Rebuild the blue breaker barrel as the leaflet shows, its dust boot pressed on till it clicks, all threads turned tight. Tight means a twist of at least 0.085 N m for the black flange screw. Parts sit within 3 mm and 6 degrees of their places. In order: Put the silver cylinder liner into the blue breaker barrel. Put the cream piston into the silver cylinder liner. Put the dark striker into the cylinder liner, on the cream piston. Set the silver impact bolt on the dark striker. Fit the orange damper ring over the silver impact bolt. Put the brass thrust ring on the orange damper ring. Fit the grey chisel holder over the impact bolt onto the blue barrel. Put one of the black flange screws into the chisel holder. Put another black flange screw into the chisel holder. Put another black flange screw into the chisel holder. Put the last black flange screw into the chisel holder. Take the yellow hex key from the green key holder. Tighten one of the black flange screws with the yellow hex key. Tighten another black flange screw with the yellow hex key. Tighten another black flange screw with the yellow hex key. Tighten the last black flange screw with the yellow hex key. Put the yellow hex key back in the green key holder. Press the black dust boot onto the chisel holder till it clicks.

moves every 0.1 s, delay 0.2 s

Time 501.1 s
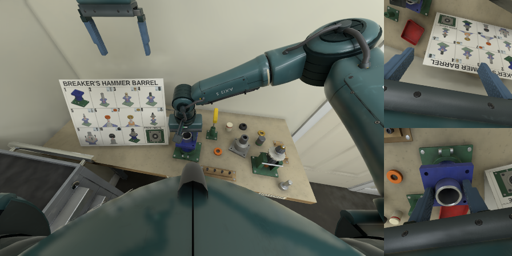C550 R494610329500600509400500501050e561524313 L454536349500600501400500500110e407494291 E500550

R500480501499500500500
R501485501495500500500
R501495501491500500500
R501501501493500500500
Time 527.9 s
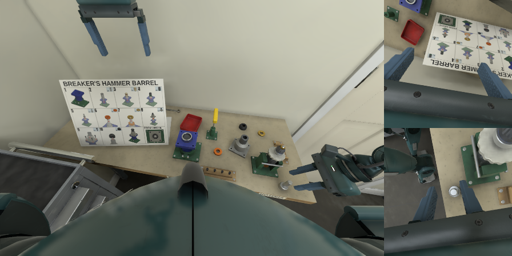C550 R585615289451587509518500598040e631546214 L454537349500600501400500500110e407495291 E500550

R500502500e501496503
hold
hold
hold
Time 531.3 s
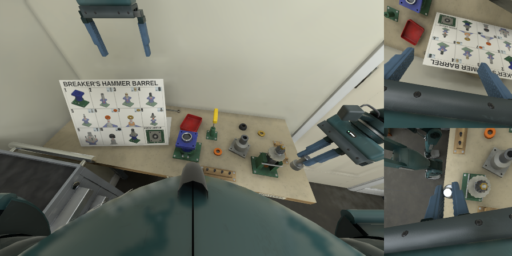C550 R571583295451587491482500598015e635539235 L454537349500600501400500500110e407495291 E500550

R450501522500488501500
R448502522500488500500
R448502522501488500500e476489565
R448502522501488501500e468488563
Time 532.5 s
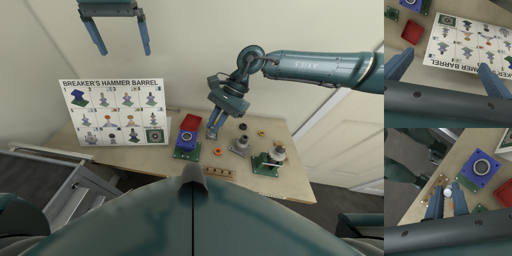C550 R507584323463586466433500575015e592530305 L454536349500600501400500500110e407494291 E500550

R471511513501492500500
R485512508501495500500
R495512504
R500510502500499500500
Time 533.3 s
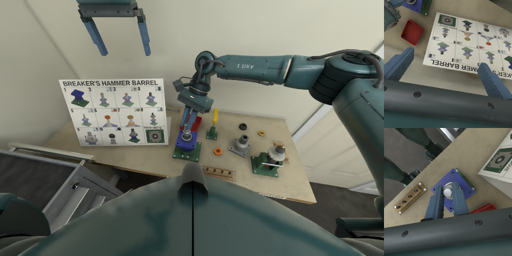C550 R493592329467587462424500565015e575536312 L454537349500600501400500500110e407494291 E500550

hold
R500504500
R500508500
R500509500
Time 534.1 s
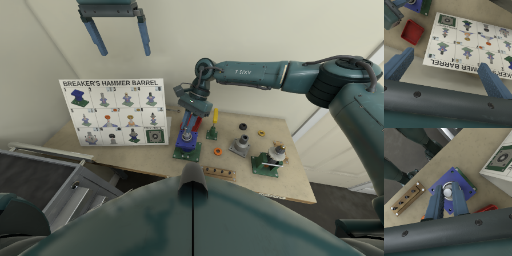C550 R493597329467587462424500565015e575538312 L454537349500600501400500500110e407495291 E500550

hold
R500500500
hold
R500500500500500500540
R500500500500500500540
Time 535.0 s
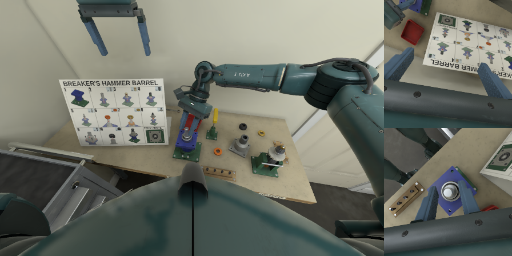C550 R493598329467587462424500565049e575539312 L454537349500600501400500500110e407495291 E500550

hold
hold
R500497500
R501483500501499499500
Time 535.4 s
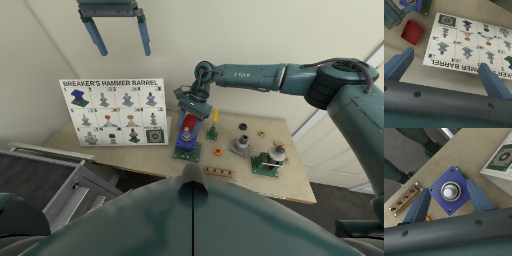C550 R493598329467587462424500565063e575539312 L454537349500600501400500500110e407495291 E500550

R501468500503498498500
R503458498506497496500
R506458496507496494500e500466497
R509469494506496495500
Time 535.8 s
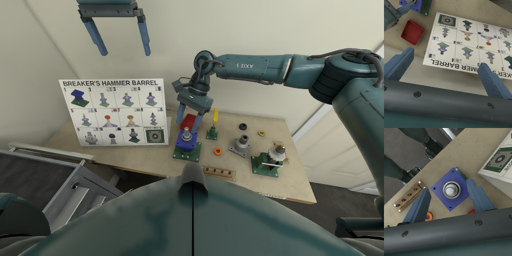C550 R494584328472590466422499563063e575532312 L454537349500600501400500500110e407495291 E500550

R509483492505496496500
R511496490504497497500
R513505487504497497500
R518519482506496495500
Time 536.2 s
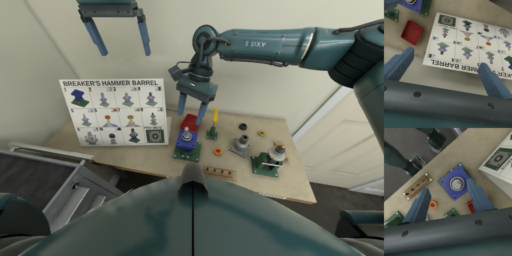C550 R498578325478593472419499559063e578523310 L454537349500600501400500500110e407495291 E500550

R523531478509494494500
R526539480511494493500
R527542486511494493500
R527543495511493493500e510505497
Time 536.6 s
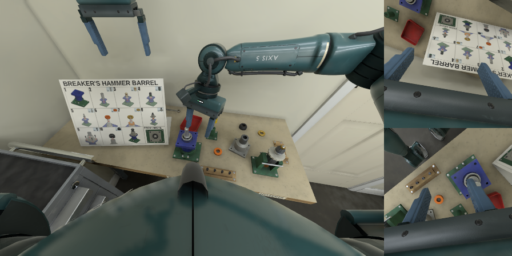C550 R507589317488598482415499553063e585524308 L454537349500600501400500500110e407495291 E500550

R527543502511493494500e507507498
R527543511511493494500e506510499
R527542518511493494500
R526541523512493495500
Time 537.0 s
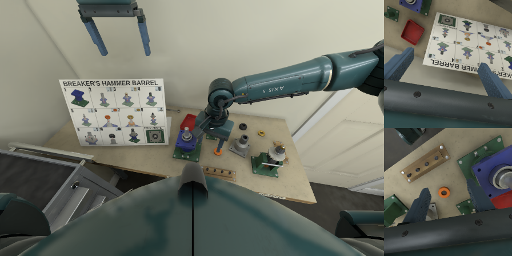C550 R520610319499600499410500543063e588527307 L454537349500600501400500500110e407494291 E500550

R523538523512494495500
R518530518509495496500
R511521511506497497500
R505514505504498499500
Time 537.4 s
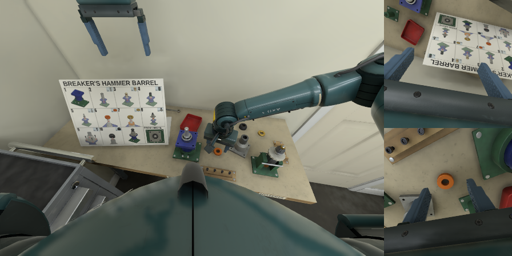C550 R529625327505599514407500536063e589533307 L454537349500600501400500500110e407495291 E500550

R501509502
R500505500500500500500
R500503500
hold
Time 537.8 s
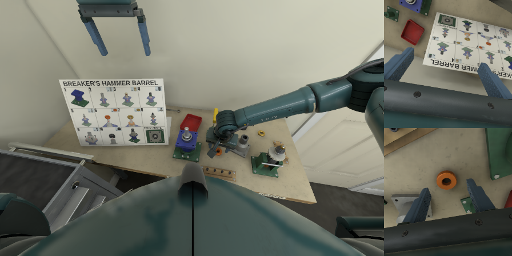C550 R529628328506598516406500535063e589536307 L454537349500600501400500500110e407495291 E500550

hold
hold
R501505500
R502511501
R501515501
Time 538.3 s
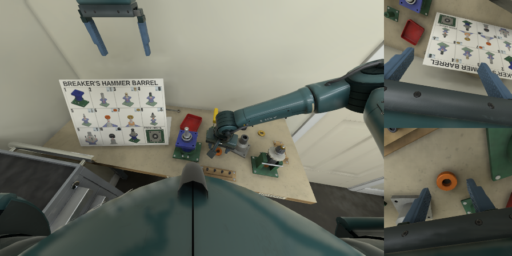C550 R529629328506599516406500535063e589537307 L454537349500600501400500500110e407495291 E500550

R500515500
R500510499
hold
hold
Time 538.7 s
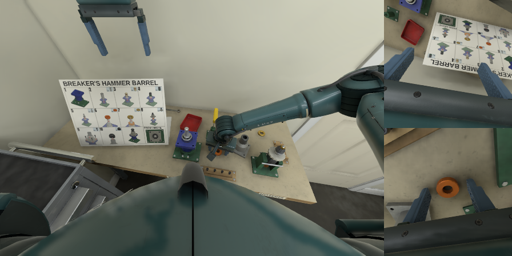C550 R530635328506599516406500535063e588540308 L454537349500600501400500500110e407495291 E500550

hold
R500500500500500500460
R500500500500500500460
R500500500500500500460
R500500500500500500460
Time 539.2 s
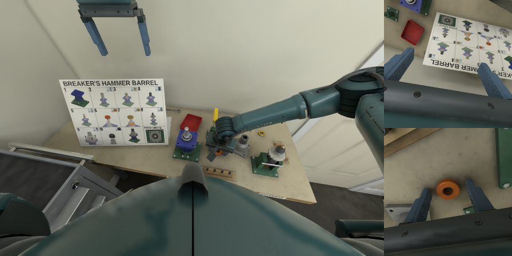C550 R530635328506599516406500535047e588540308 L454537349500600501400500500110e407495291 E500550

R500500500500500500460
R500500500500500500490
R500500500500500500490
R500500500500500500490
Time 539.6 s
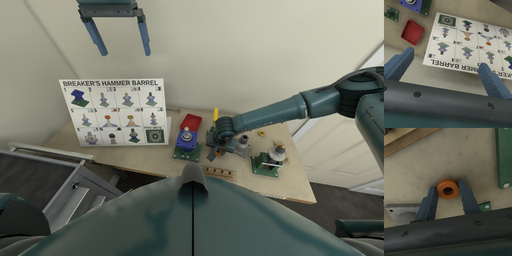C550 R530635328506599516406500535036e588540308 L454537349500600501400500500110e407495291 E500550

R500491500
R500474501
R499459501e505471497
R497450501e504468496
R493449501
R488450501
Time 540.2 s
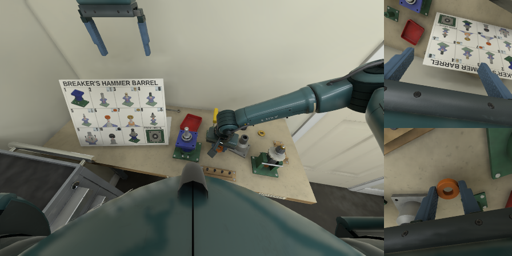C550 R529620329506598517406499535036e590531306 L454537349500600501400500500110e407495291 E500550

R481453501500501500500
R475458501
R468463502
R461468503
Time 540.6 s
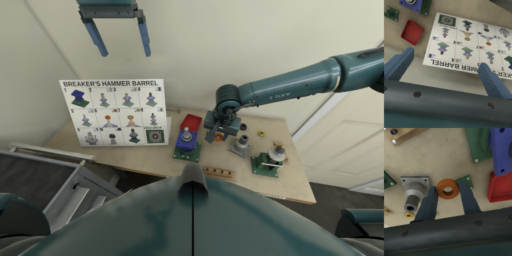C550 R523602329505598516406499535036e587521306 L454537349500600501400500500110e407495291 E500550

R454472503e458486509
R451476503e455486507
R457483503e460491505
R469492502e471499504
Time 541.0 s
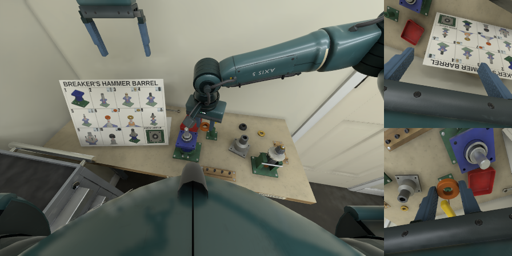C550 R506589329506599516406500535036e572514309 L454537349500600501400500500110e407495291 E500550

R482501501
R492507501
R497510500
R500510500
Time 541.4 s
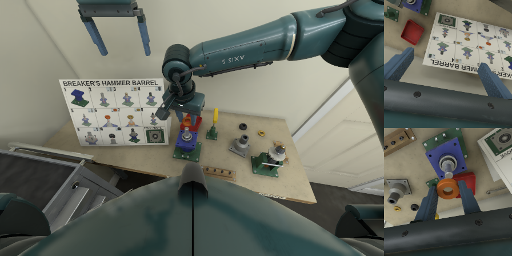C550 R495586330506599516406500535036e563514311 L454536349500600501400500500110e407494291 E500550

R500507500
R500504500
hold
hold
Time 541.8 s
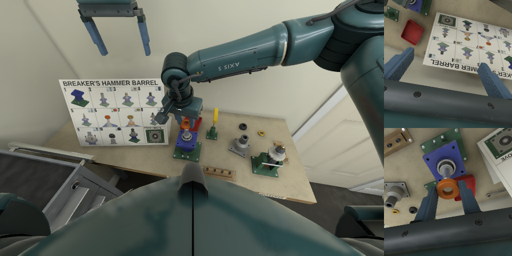C550 R494590330506599516406500535036e562516311 L454536349500600501400500500110e407494291 E500550

hold
R501505500
R501511499
R501513499
R500513500
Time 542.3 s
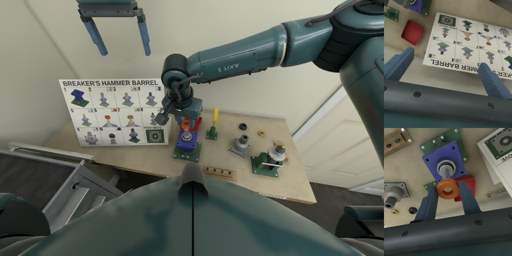C550 R495592330505599516406499535036e563517311 L454536349500600501400500500110e407495291 E500550

R500519500
R500526500
R500523499
R500513500
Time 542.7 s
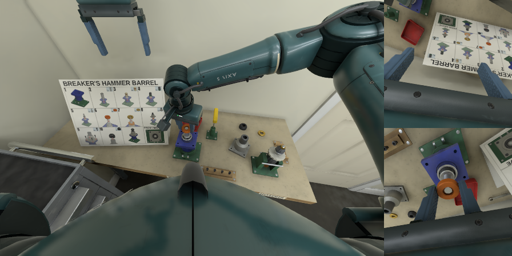C550 R495598330506599516407500536036e561522313 L454536349500600501400500500110e407495291 E500550

R500505500
hold
hold
R500500500500500500524
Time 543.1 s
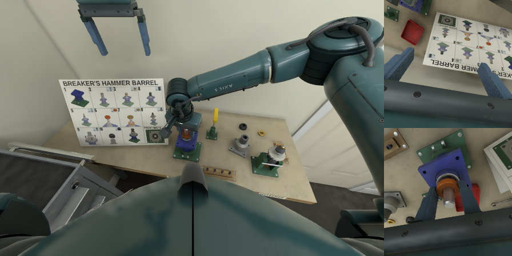C550 R495603330506599516407499536036e561523313 L454536349500600501400500500110e407495291 E500550

hold
hold
hold
hold
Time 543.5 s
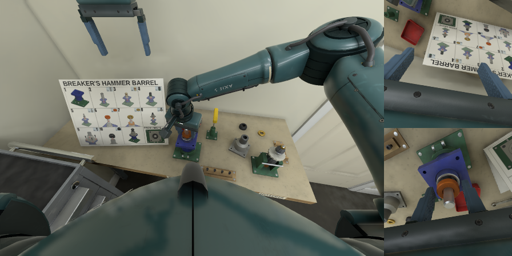C550 R495603330506599516407500536055e561523313 L454536349500600501400500500110e407494291 E500550

hold
R501492500
R502478501500502500500
R505469502499504500500
R509470502499504500500
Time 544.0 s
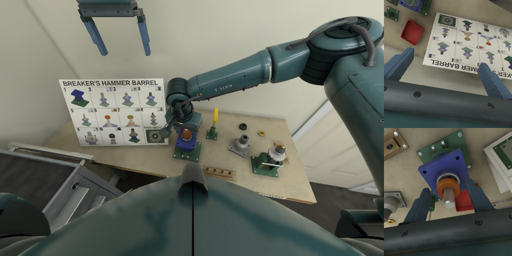C550 R495601330506599516407500536060e562521312 L454536349500600501400500500110e407494291 E500550

R516476504499504500500
R523481506499505500500
R531487508498506501500
R540491510498507501500e535493490
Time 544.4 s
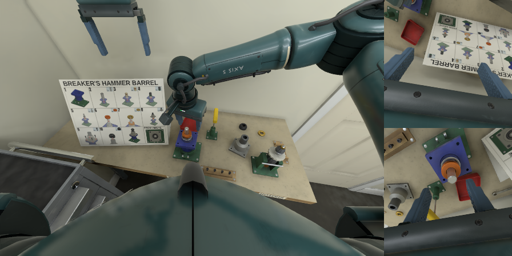C550 R500589331506599515409500541060e569516310 L454536349500600501400500500110e407495291 E500550

R548497512498507501500
R553501514498508500500
R555505514498509500500
R555506514498509501500
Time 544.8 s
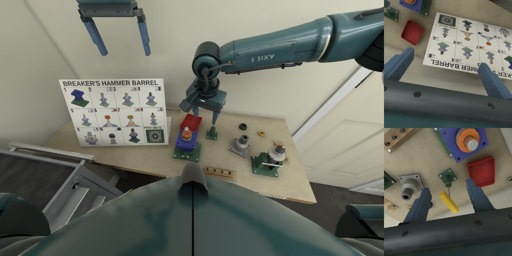C550 R520587337506599511414500552060e585515306 L454536349500600501400500500110e407495291 E500550

R555506514498508501500
R556506515499509501500
R556506515499509501500
R555507514498509501500e526507481
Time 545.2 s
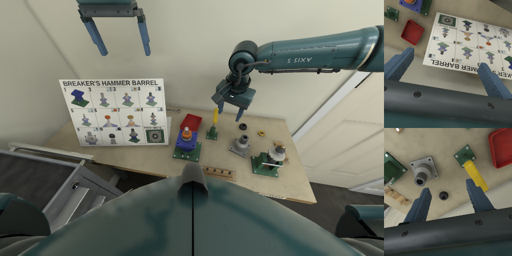C550 R540589342506600508420500561060e601519298 L454537349500600501400500500110e407495291 E500550

R555507514498508500500e521505483
R554507514499508500500e519505483
R551510513499508501500
R546514512499508501500
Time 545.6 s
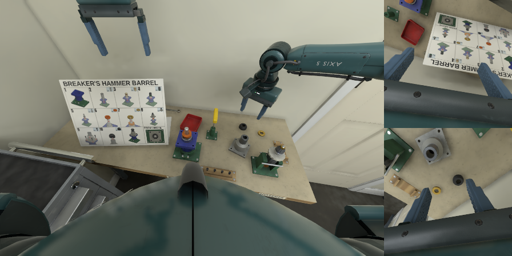C550 R564592348505600505429500570060e611522290 L454537349500600501400500500110e407495291 E500550

R539520510499507501500
R532526508499507501500
R526532507499507501500
R520538505499507501500
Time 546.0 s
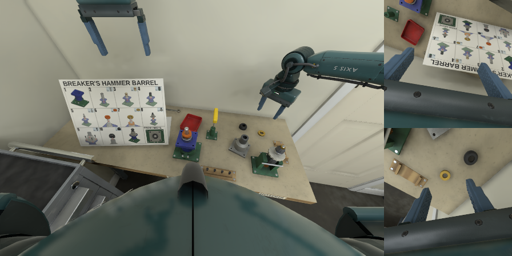C550 R582598353503600503437500578060e615527287 L454536349500600501400500500110e407495291 E500550

R512543503499506501500
R506546501499506501500
R503543500500506501500
R501534500500505501500e494512506
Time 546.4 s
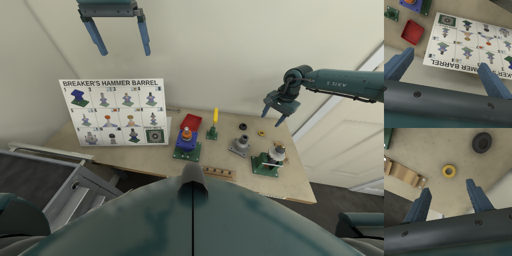C550 R589615355501600501445500583060e614536289 L454536349500600501400500500110e407494291 E500550

R500523500500504501500
R499514500500502500500
R499508500
R500504500
